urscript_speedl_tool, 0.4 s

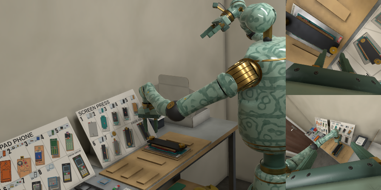R 292 298 1897, -80 56 -21, -14 17 98, 110. L -18 751 1821, 1 100 0, -94 1 35, 42. Base. Camera 1705, -2 29 96, 100 8 0

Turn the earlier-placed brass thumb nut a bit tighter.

speedl(in_tool([0.000, 0.000, 0.000, 0.00, 0.00, 0.00]), a=5) # right
rq_move(0) # right
speedl(in_tool([-0.004, 0.003, 0.073, -0.02, 0.02, 0.02]), a=5) # left
rq_move(157) # left
set_base([0.000, 0.000, 0.000])
